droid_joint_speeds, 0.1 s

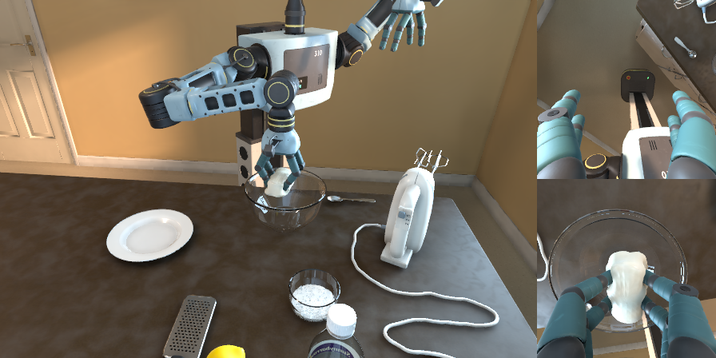R joints 43 77 -34 121 -93 103 5, 390 -337 119, -1 0 -100, -84 -55 1, 23, tips 19 -18 131, 19 22 131, -19 21 131, -19 -20 131. L joints 155 39 -114 103 -38 101 -32, 349 146 378, 0 0 -100, 0 -100 0, 112, tips 19 66 131, 19 -66 131, -19 -66 131, -19 66 131. Torso joints 727. Camera 960 -817 541, -69 54 -49, 62 79 0

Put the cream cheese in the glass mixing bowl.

[-0.37, -0.06, -0.26, -0.06, -0.40, -0.49, -0.06, 0.83, 0.000, 0.000, 0.000, 0.000, 0.000, 0.000, 0.000, 0.000, 0.000, 0.000, 0.000, 0.000, 0.00, 0.00, 0.00, 0.00, 0.00, 0.00, 0.00, 0.00, 0.000, 0.000, 0.000, 0.000, 0.000, 0.000, 0.000, 0.000, 0.000, 0.000, 0.000, 0.000, 0.000]
